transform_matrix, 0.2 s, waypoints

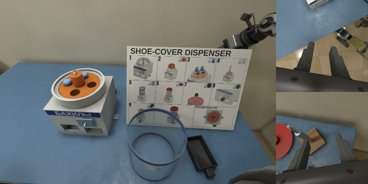R 527 -595 170, 66 3 -75, 1 -100 -3, 48. L 340 218 332, 8 -15 -98, -89 -46 0, 30. Base. Head -20 44. Camera 117 -28 457, 67 -25 -70, -34 -94 0
right matrix: 0.748 0.010 0.664 0.527 -0.012 -1.000 0.028 -0.595 0.664 -0.029 -0.747 0.170; gripper: 0.048
left matrix: 0.448 -0.890 0.082 0.340 -0.877 -0.455 -0.154 0.218 0.175 -0.003 -0.985 0.332; gripper: 0.030
base: 0.000 0.000 0.000
head: -0.350 0.769

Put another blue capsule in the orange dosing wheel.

right matrix: 0.690 -0.023 0.723 0.528 -0.025 -1.000 -0.008 -0.628 0.723 -0.013 -0.691 0.135
left matrix: 0.448 -0.890 0.081 0.340 -0.877 -0.455 -0.154 0.218 0.174 -0.002 -0.985 0.332
